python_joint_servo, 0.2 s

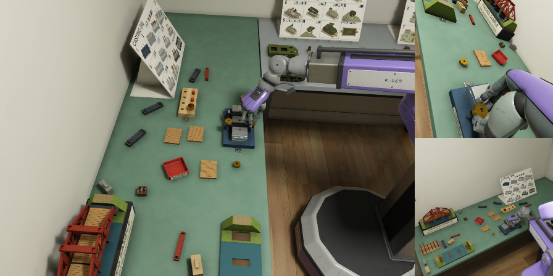R joints 18 77 73 35 -62 -70, 636 -83 78, -2 0 -100, 77 64 -2, 17, tips 14 31 121, 24 63 123, 6 64 122, -8 29 69, -16 31 59. Torso joints 702. Base. Camera 758 806 975, 3 -66 -75, -100 -7 2
arm.servo_j([0.312, 1.350, 0.073, 0.609, -1.075, -1.221])
arm.gripper.move(0.017)
arm.move_thumb(0.014, 0.031, 0.121)
arm.move_index(0.024, 0.063, 0.123)
arm.move_middle(0.006, 0.064, 0.122)
arm.move_ring(-0.008, 0.029, 0.069)
arm.move_little(-0.016, 0.031, 0.059)
torso.move(0.702)
base.move(0.000, 0.000, 0.000)

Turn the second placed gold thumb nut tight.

arm.servo_j([0.238, 1.330, 0.028, 0.355, -0.765, -0.600])
arm.gripper.move(0.002)
arm.move_thumb(0.017, 0.050, 0.115)
arm.move_index(0.022, 0.053, 0.120)
arm.move_middle(0.006, 0.056, 0.119)
arm.move_ring(-0.008, 0.028, 0.065)
arm.move_little(-0.016, 0.031, 0.057)
